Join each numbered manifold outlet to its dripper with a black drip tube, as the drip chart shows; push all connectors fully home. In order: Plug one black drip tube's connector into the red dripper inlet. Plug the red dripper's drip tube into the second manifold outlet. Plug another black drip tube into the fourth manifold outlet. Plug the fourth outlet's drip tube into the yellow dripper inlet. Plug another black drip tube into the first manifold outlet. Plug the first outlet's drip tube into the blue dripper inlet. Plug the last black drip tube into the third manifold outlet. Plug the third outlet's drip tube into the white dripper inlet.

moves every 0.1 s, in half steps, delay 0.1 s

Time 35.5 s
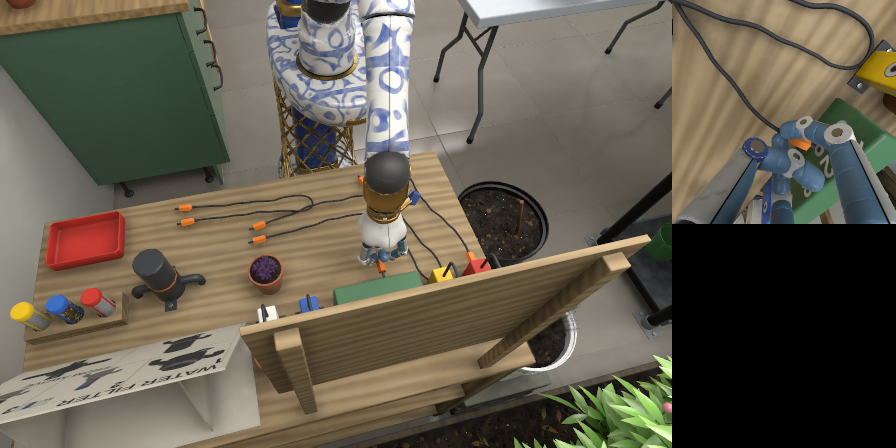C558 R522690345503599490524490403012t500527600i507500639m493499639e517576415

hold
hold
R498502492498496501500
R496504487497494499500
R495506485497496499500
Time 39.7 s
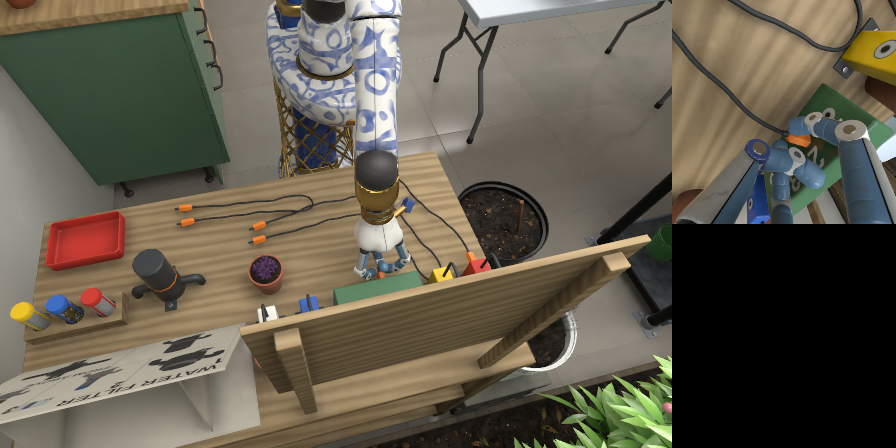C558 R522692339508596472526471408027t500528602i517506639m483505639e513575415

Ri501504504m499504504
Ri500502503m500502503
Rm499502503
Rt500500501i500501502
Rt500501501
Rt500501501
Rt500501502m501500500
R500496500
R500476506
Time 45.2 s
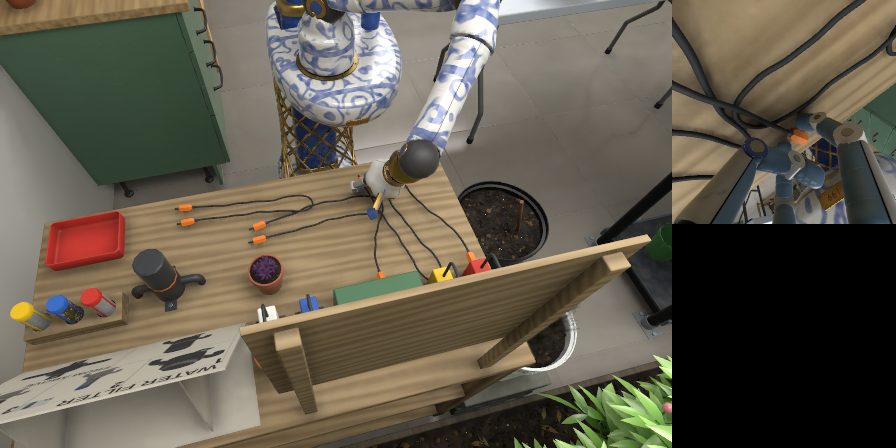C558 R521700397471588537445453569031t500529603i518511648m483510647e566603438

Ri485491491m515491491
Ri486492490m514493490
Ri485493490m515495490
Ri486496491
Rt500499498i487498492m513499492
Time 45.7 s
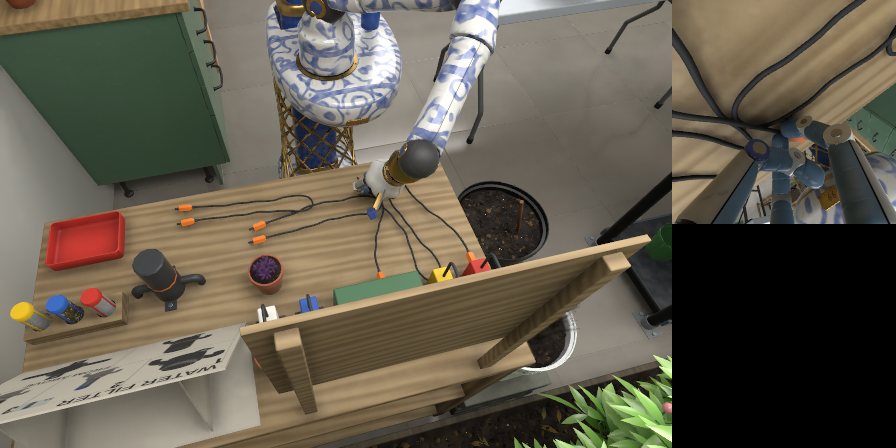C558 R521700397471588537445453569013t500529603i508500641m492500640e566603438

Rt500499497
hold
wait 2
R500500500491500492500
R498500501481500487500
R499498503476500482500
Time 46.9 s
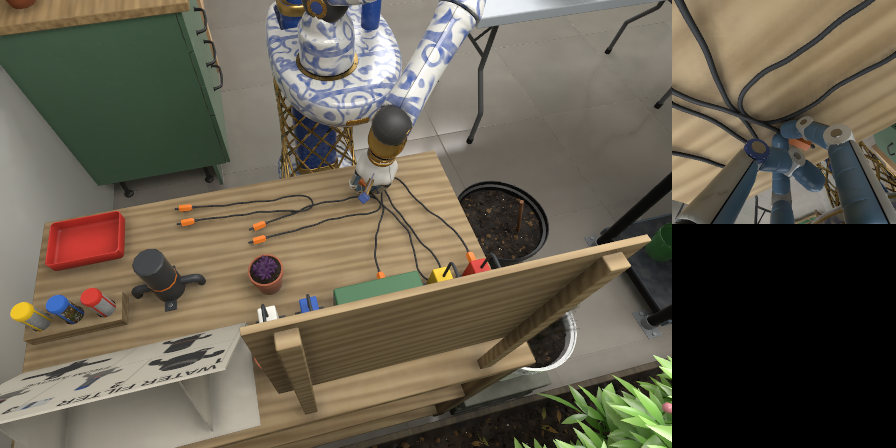C558 R521700396492599510438487578012t500528600i508501640m493500639e562589443

R499476503486500488500
R497454499495496497500
R493444492503478503500
R487442485506460505500
R480450481503448503500
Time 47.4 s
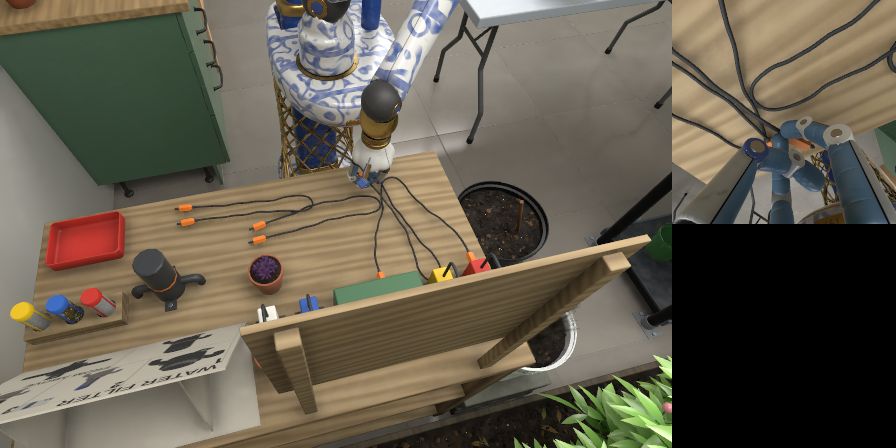C558 R520691395497600503429496571012t500528600i508501640m493499639e555577447

R477462480503444501500
R476470476501440502500
R473478475501440502500e476482489
R470482476501438502500e474486485
R466486473501438502500
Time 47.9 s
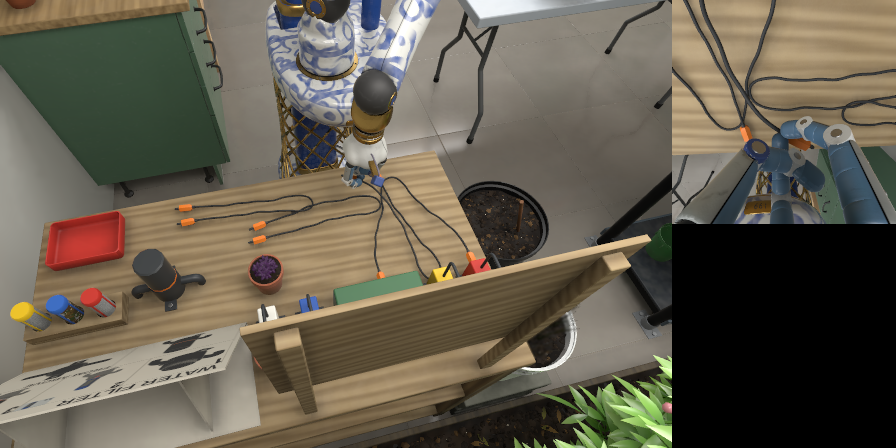C558 R513682389494600502403494524012t500528600i507501640m493499639e548570446

R466490471499440503500
R466492471498440501500
R468494470498440501500
R473496466498440501500
R478498463498440501500
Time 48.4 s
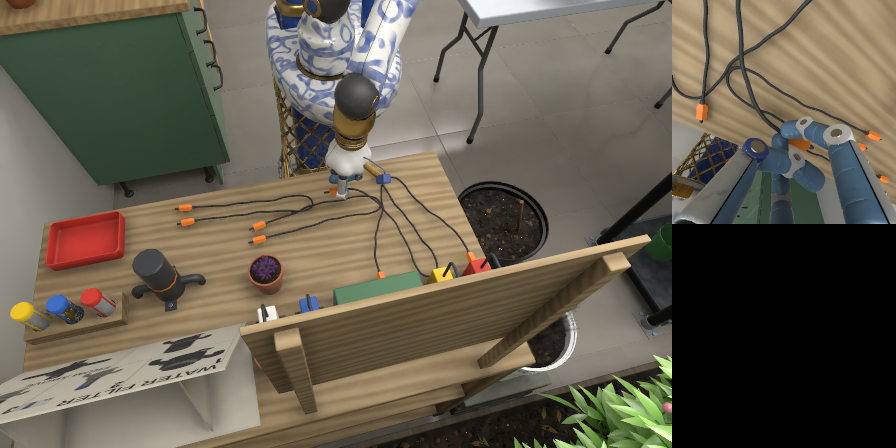C558 R504680381493600497405492469012t500528600i507501640m493499639e538566440

R482498462500440500500
R486500460498440501500
R491502459498440501500
R495504458498440501500
R498506454498442501500e479510473
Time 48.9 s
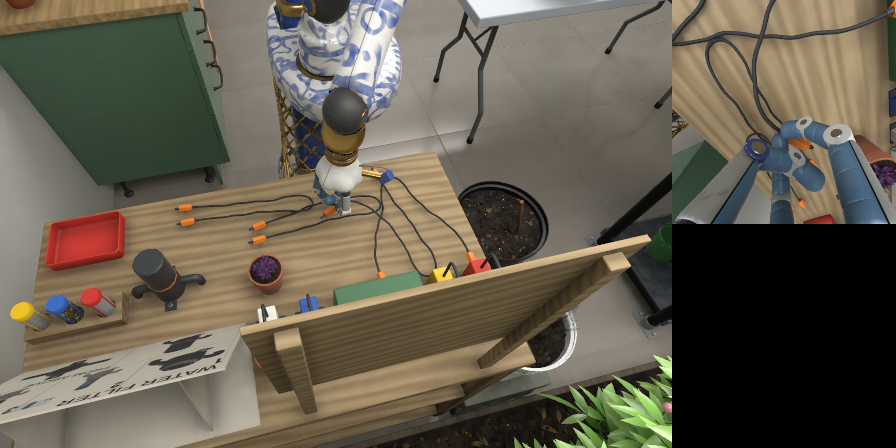C558 R501680370494600494437492422012t500528600i507501640m493499639e529566433

R498504454498442501500e479510473
R500504454497440499500e473510473
R498506454497442499500
R498508454497444499500
R500510454497446499500
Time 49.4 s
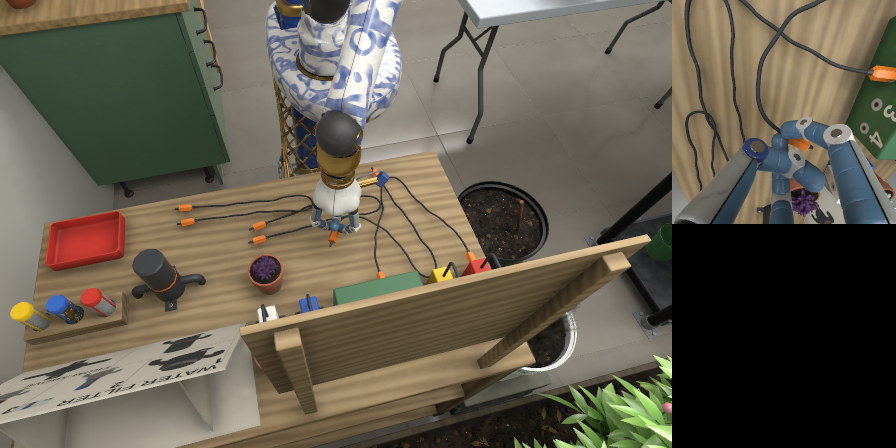C558 R500682358498600491487491401012t500528600i507501640m493499639e523569425

R500516452497450499500
R504528451497462499500
R506538452497476499500
R507534456
R508524464
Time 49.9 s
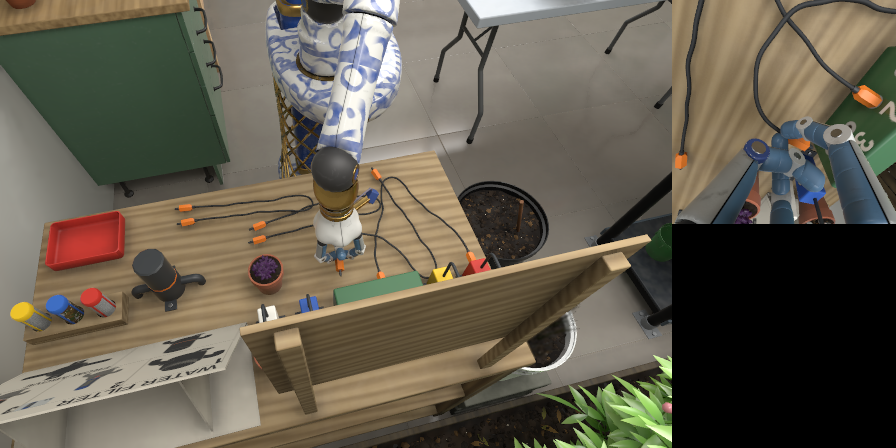C558 R502689345502600491522490403012t500528600i507501640m493499639e517577415

R504512480
R502504493498500501500
hold
hold
R498494492497490499500
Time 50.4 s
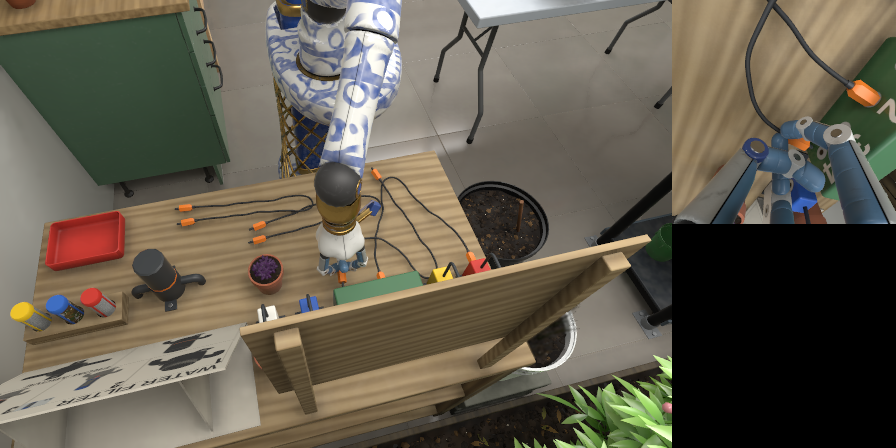C558 R503691341502599490522490403012t500528600i507501640m493499639e517582412

R498490486496480499500
R497494484497486499500
R498504486
R496508489
R497506490
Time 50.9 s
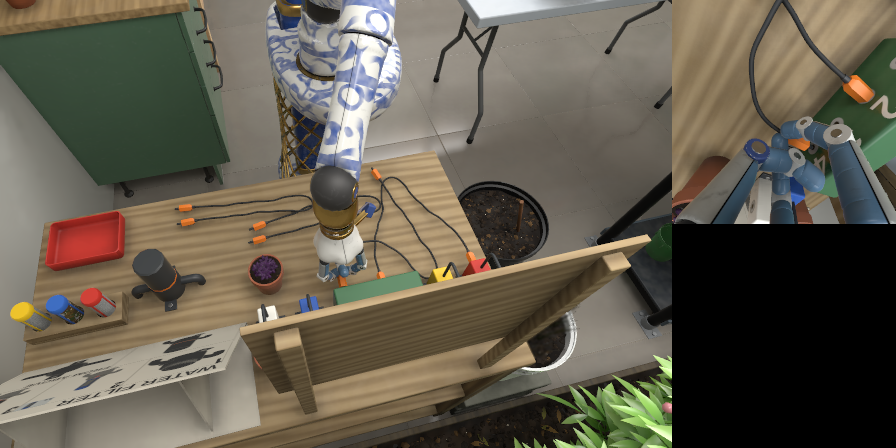C558 R502691338504599489531488406012t500528600i507501640m493499639e515582411

R500504492
R501502491497500499500
R503498491488500495500
R503494491479500494500
R502494493484500496500
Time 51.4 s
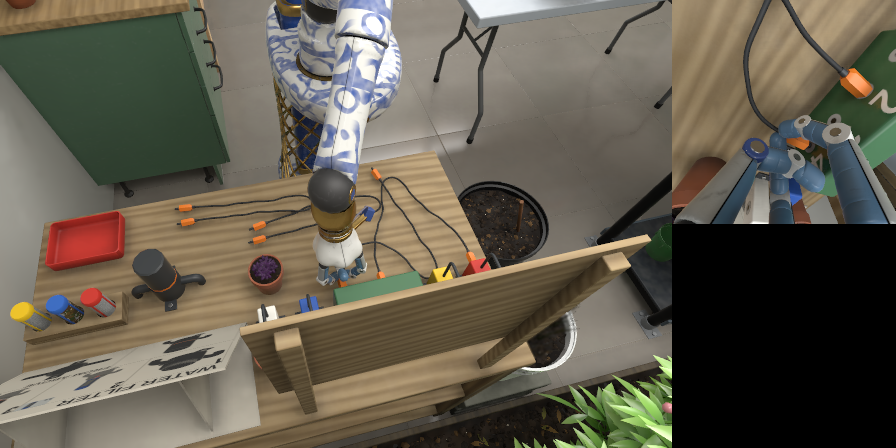C558 R502691336506598483531482407013t500528600i508498639m493497638e514583410

R503496495493500498500
hold
hold
R501500491496500499500
R504500484491500499500
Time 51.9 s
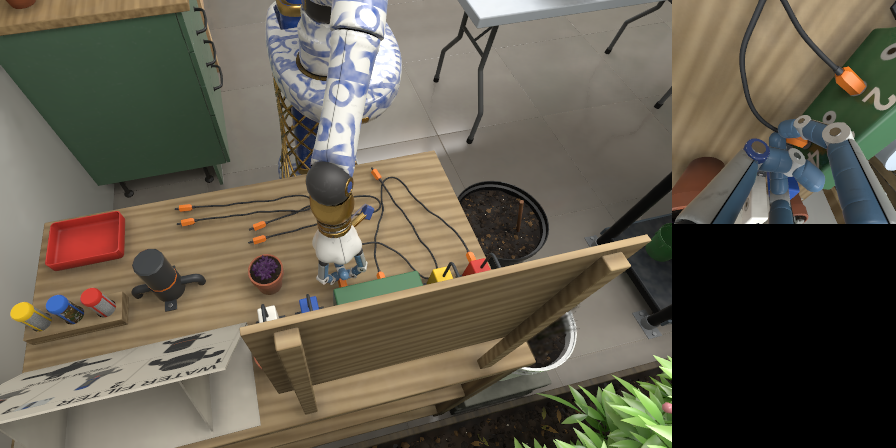C558 R503691335507597479531477408013t500528600i508497639m493496638e512580411

R504500480491500497500
R505500475491500497500i488504495m512506495
R504502474t500500501i488506496m511508497
R505502475i488507497
R506500477t500500502i487506496m512508496
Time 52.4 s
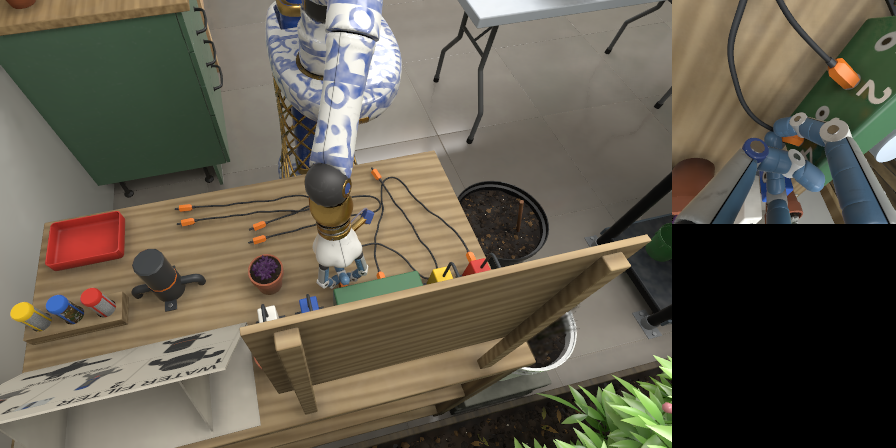C558 R503692332509596473530472409018t500528600i508492636m494490635e510580411

R506500477
hold
hold
R502498493t500498497
R499498504t500497499
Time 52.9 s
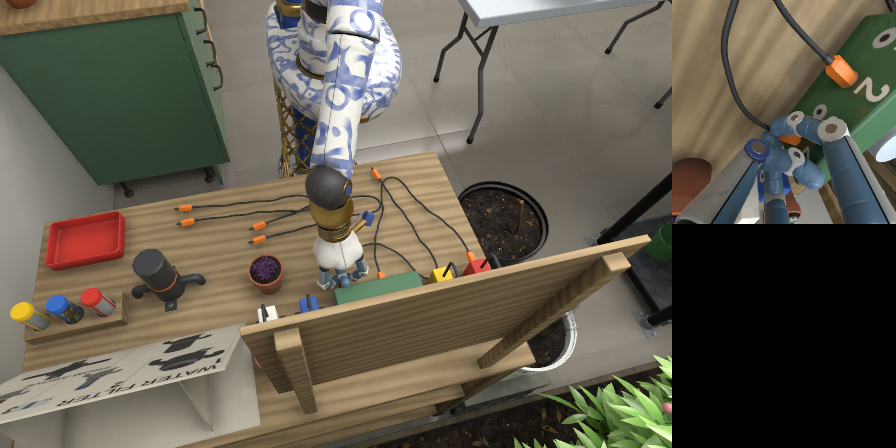C558 R503692331509596473530472409021t500528602i508489635m494488634e510581410

R498498513t500499497e505488509
R496496516t500501499i487506496m513507495
R497498511t500502500i487501493m514503492
R499498509t500502502i487498492m515500490
hold
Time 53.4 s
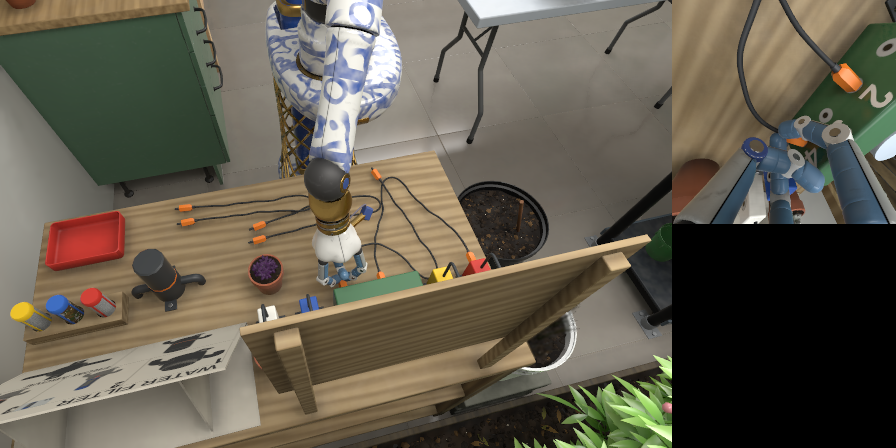C558 R503691334509596472530471409012t500527599i507499639m493497638e510578412

hold
Rt500500501i507504503m493504503
Rt500500499i507504499m493504499
Ri507504499m493504499
Ri509506502m491506502
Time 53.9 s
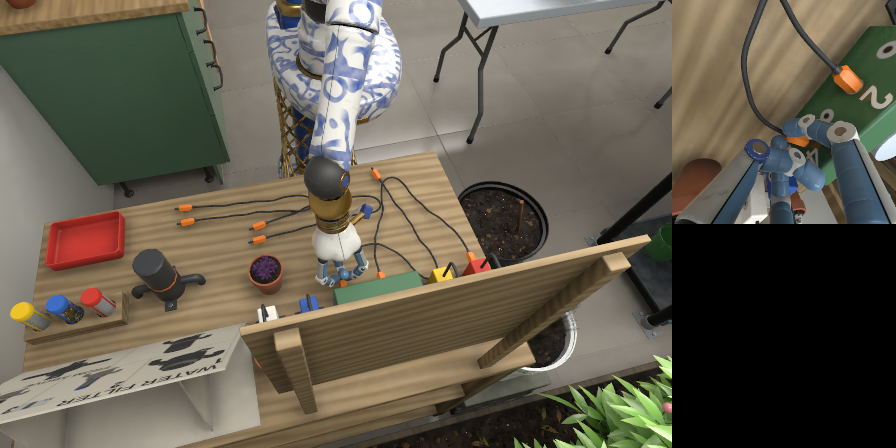C558 R503691335509596472530471409018t500528600i512502639m488500638e510578413

Ri512509506m489510507
Ri507507505m494508505
Rt500500501i503505504m498506504
Rt500500502i500503503m500503503
Rt500500502
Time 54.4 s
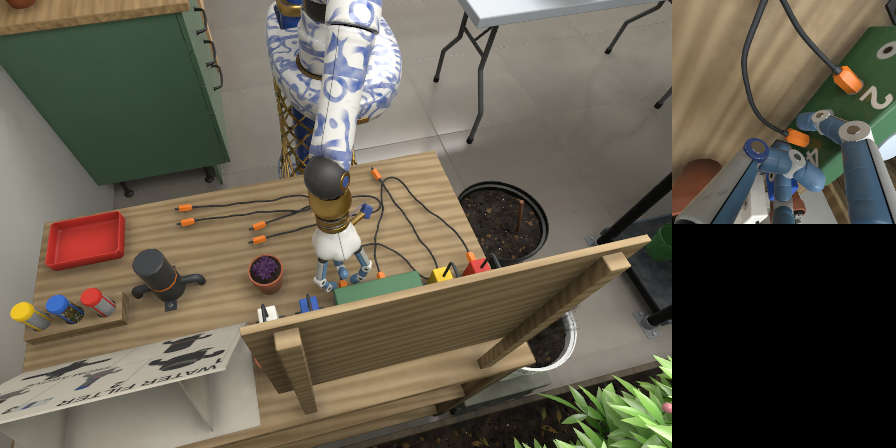C558 R503691335509596472530471409035t500528600i522511645m479511645e510578413

hold
hold
R498476507
R498456515500504500500
R506452532498520501500
R516464545498538501500
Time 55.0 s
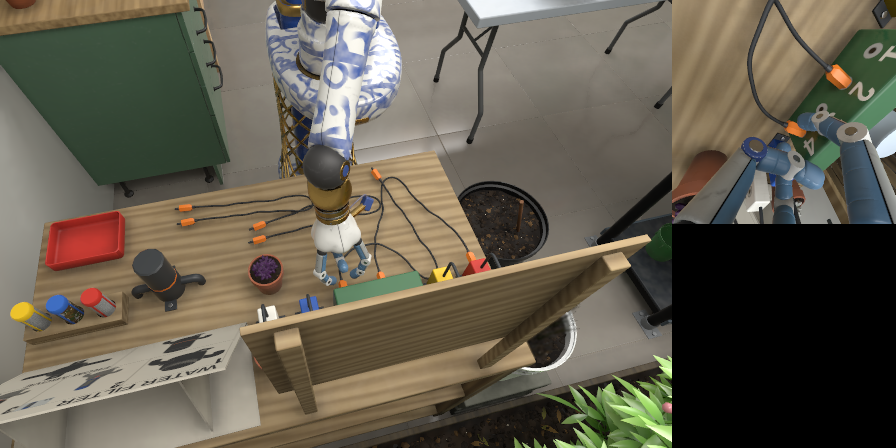C558 R502685337508596472527470408036t500528602i522513646m478512646e510574415

R523480554498550501500
R526496557498558501500
R528504556496562501500
R528504556497560503500
R528504556499560503500
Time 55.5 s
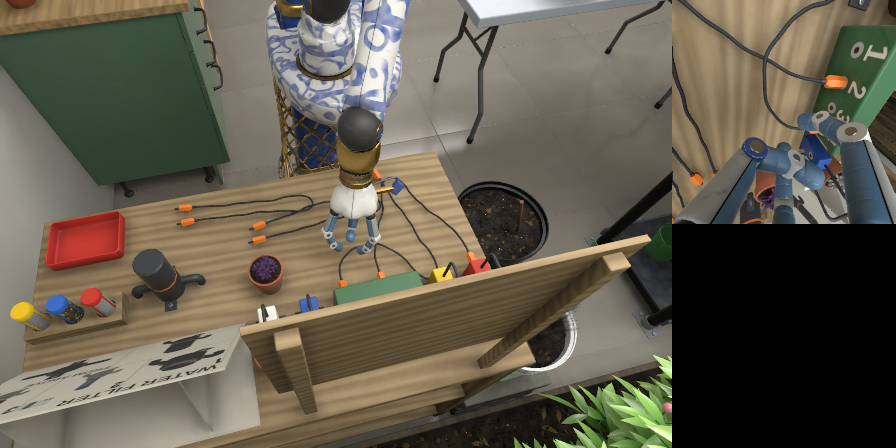C558 R508682352494594467481467408036t500528602i522513646m479512646e525567428

R527504552497560503500
R526506551497560505500e609542554
R527506552499562504500e608554557
R526504551497560505500
R525504549497560505500
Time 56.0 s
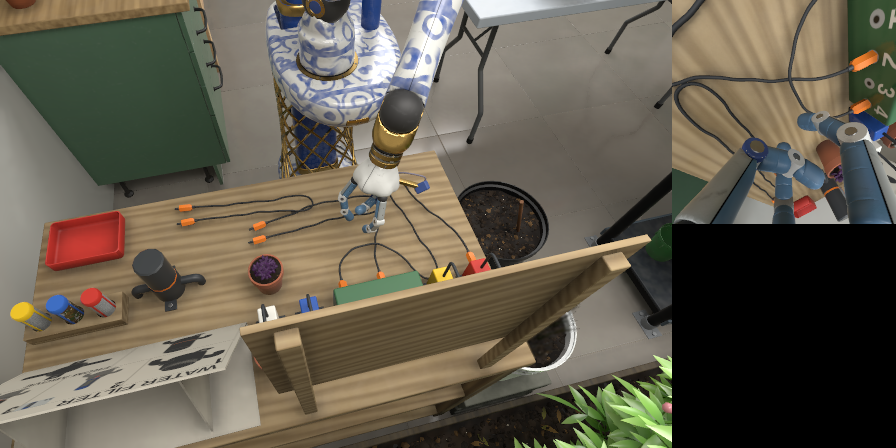C558 R515682366475593474435464433036t500528602i522513646m479512646e550574443

R524504549500560506500
R524506549500560506500
R523504547500560506500
R523504547500562506500
R521504548502560506500
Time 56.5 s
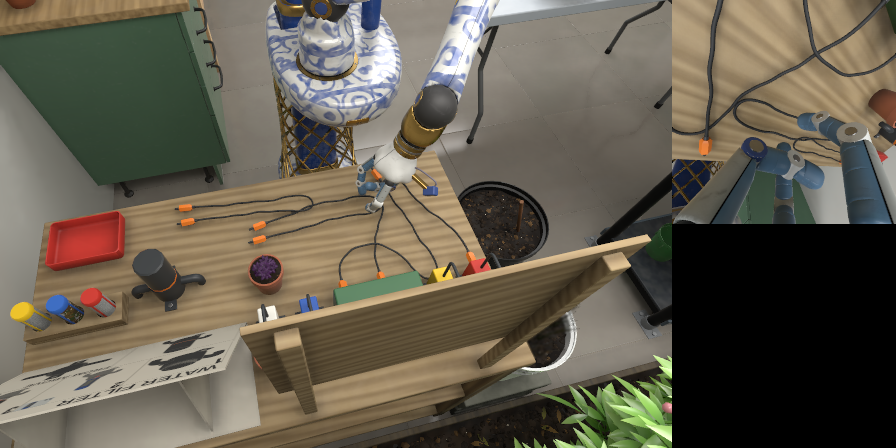C558 R521683380461591489411459478036t500528602i522513646m479512646e567589456

R520504546501560504500e524544511
R519504547501560504500e518540505
R519504547504560505500e512532498
R517504547504560505500e509526495
R516506545503558503500e506520492
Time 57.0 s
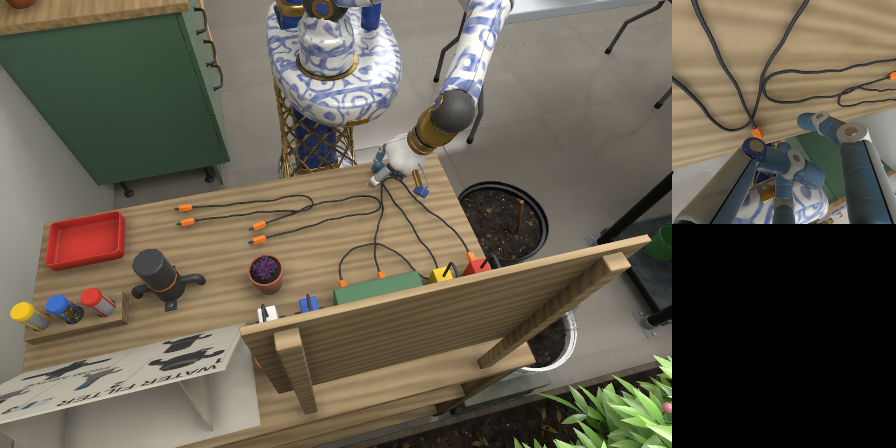C558 R526684394458590513415456528036t500528602i522513646m479512646e573600459

R514510540505552503500e503516489
R511516534504544501500e503518489
R506524525503532501500e502518487
R503528516503520501500
R502520508502510499500
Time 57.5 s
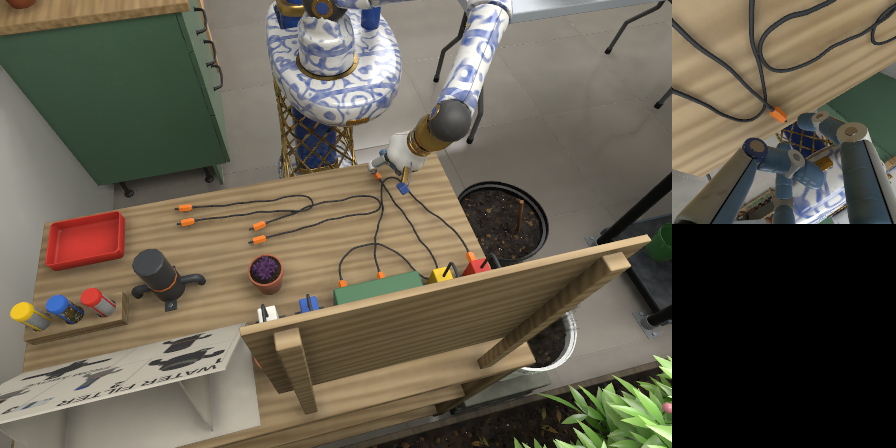C558 R529688403464588530433453558036t500528602i522513646m479512646e575605458

hold
hold
hold
R501516497500498500500
R503530497500496500500
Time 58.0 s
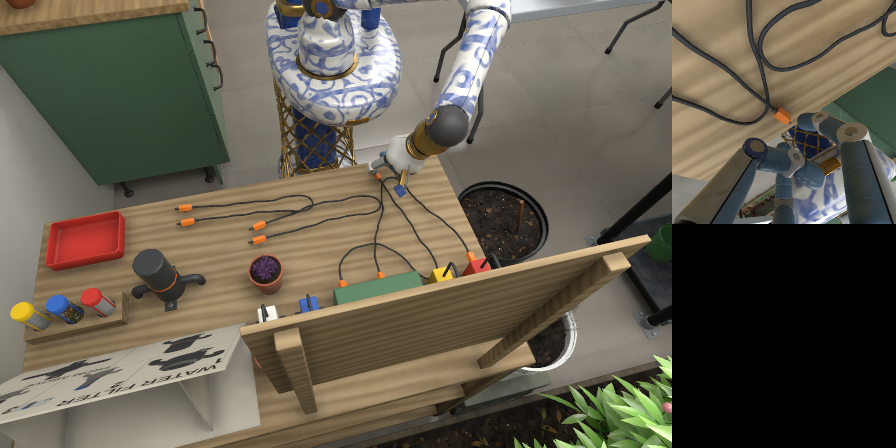C558 R530690404465588531434453559036t500528602i522513646m479512646e575606457

R503536497500496500500
R501534497
R500528500
R500522500
R500512500
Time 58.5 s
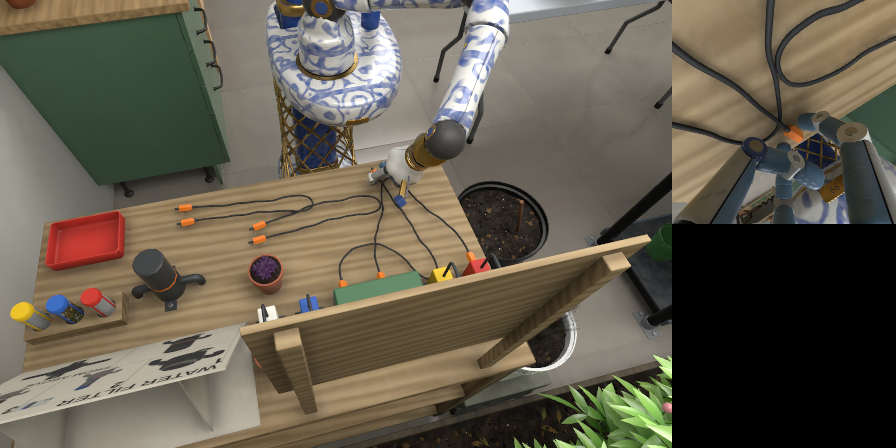C558 R530699403464588531433453558036t500528602i522513646m479512646e575611455

hold
hold
Ri492495500m508496501
R500500500500498500500i487492495m515492494
Ri485491492m516491492
Ri485491491m515491491
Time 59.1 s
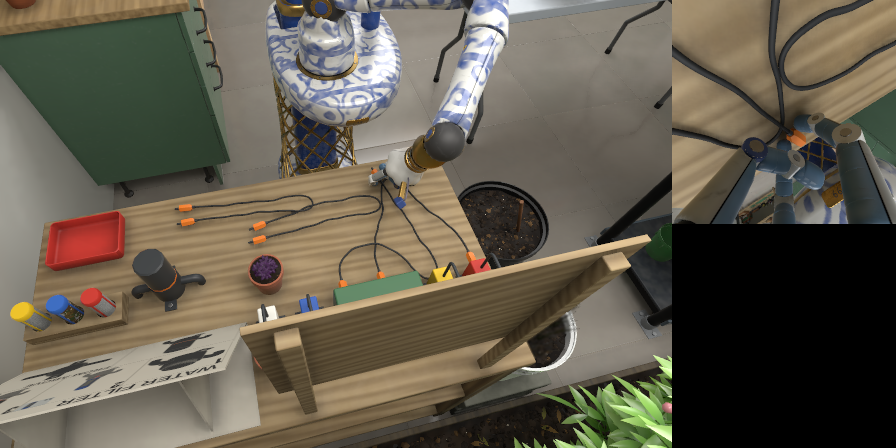C558 R530700403464588531433453557026t500528602i515509646m485509646e576612455

Ri486492490m514492490
Ri485494490m515494490
hold
Ri486498492m513498492
hold
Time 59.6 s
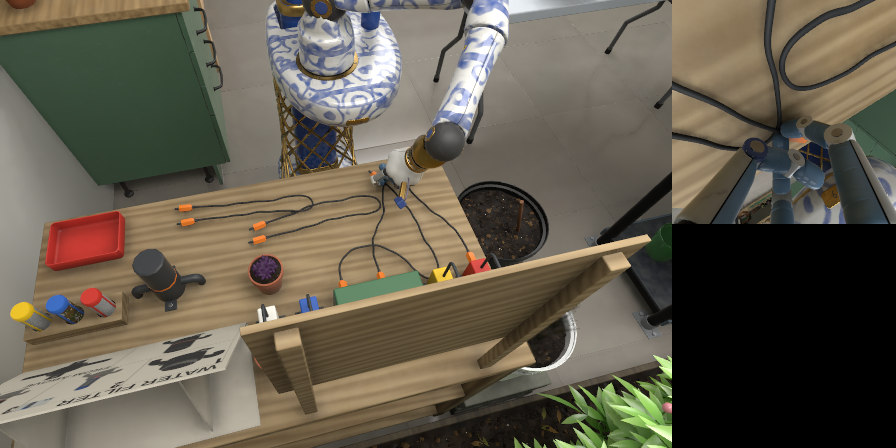C558 R530700403464588530433453557013t500528602i508500640m493500640e576612455

Rt500500498
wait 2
R500498500493500492500
R498498501484500482500
R498498501480500477500e495462518
R499500503478500477500
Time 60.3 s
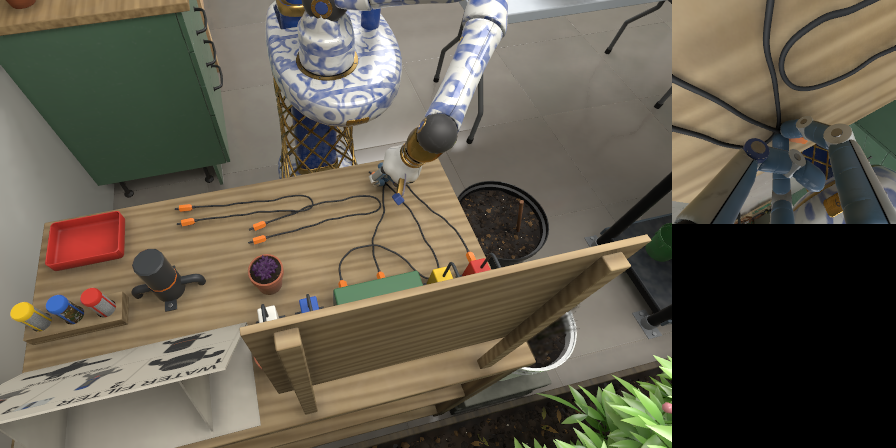C558 R530700403472593524429463560013t500528600i508500640m493500640e575608456

R499500503478500475500
R499498503477500474500
R498500501478502475500
R499496503480500477500
R498474501488498487500
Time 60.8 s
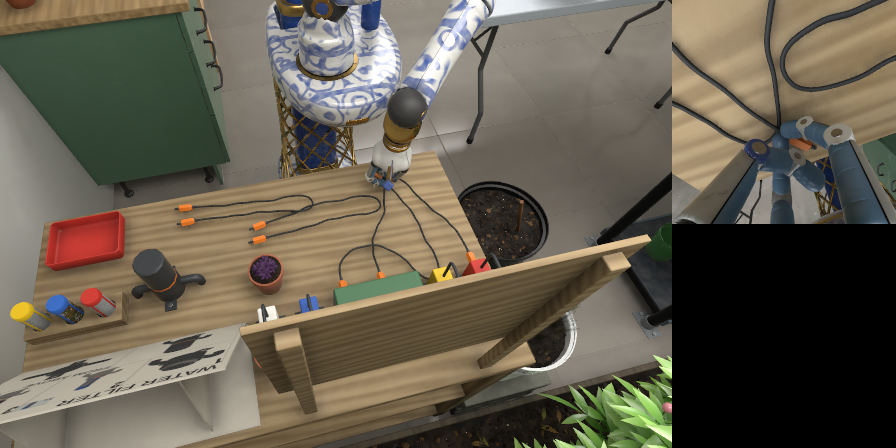C558 R531700403495600505424493565012t500528600i508501640m493500639e571596458

R499452498497496497500e489468520
R501442491503478503500e494476521
R503442482504458505500
R504450474504448505500
R504460472501442504500
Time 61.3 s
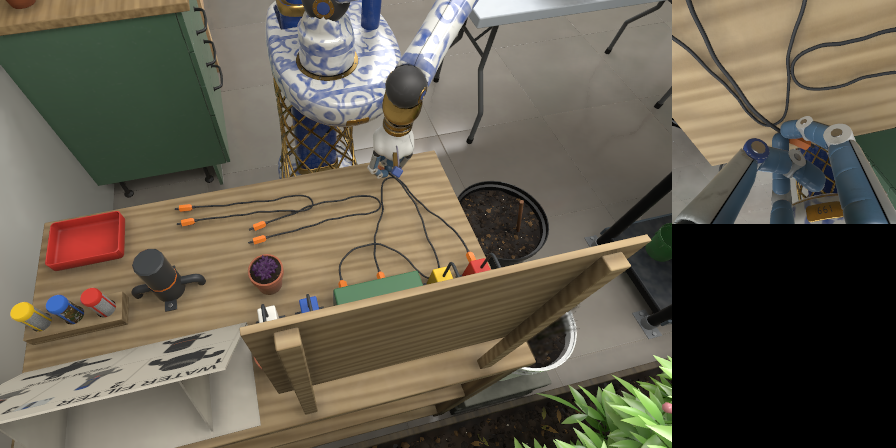C558 R531687400496600502412495547012t500528600i508500640m493500639e568587462

R503468468501440502500
R502472466500440500500e484482488
R501478462500440500500
R503482461500440500500
R504486459498438501500
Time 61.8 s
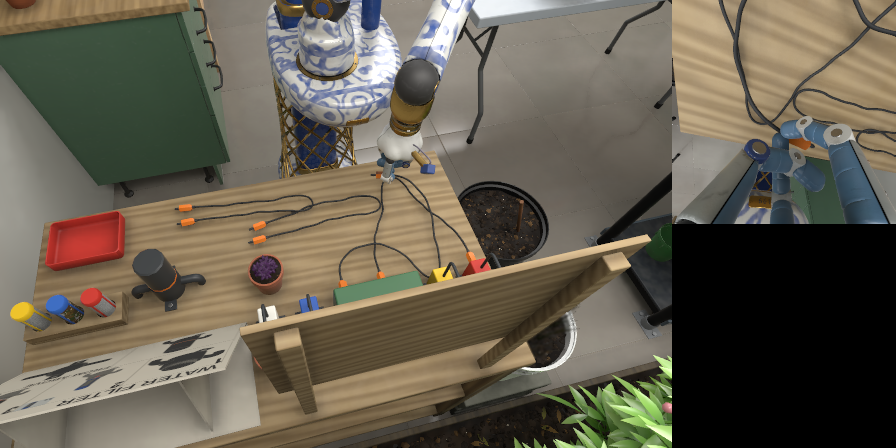C558 R532679391494600500400494492012t500528600i508500640m493500639e563581460

R506490458498440501500
R510494459498440501500
R513498462498440501500e489496478
R517502466498440501500
R520506464498440501500
